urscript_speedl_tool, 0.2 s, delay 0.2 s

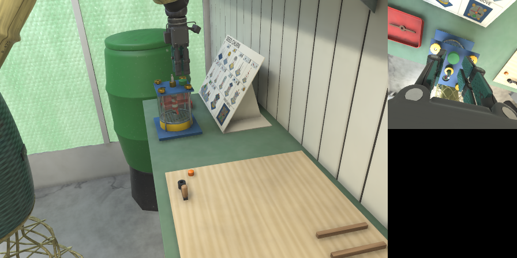R -65 324 1068, 0 100 1, 25 1 -97, 35. Base. Camera 555, -3 47 88, 100 6 0

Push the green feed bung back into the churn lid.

speedl(in_tool([0.004, 0.006, 0.075, 0.00, 0.00, 0.07]), a=5)
rq_move(175)
set_base([0.000, 0.000, 0.00])
